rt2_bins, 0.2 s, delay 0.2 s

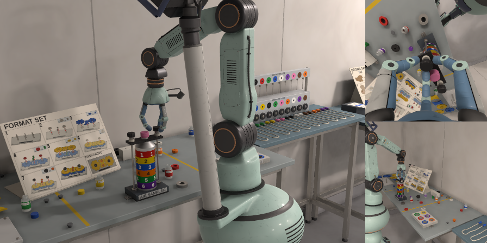R 286 29 1095, 0 2 -100, -31 95 1, 33, tips 0 -24 146, 21 12 147, -21 12 147. Base. Camera -763 1107 1539, 63 -73 -27, -76 -65 -2

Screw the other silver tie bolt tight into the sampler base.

0 128 128 128 127 127 190 214 128 128 128 128 127 128 128 128 128 128 128 128
